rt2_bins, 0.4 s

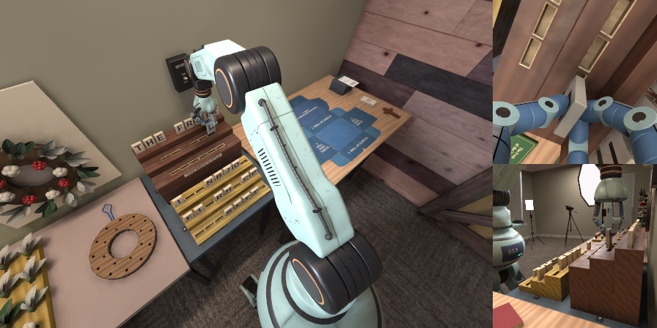R 619 -109 229, 1 0 -100, 100 0 1, 5, tips 0 -14 145, 5 7 143, -5 7 143. Base. Camera 29 164 790, 46 -37 -80, -63 -78 0

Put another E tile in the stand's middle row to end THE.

0 129 128 122 128 128 128 218 128 128 128 128 128 128 128 128 128 128 128 128
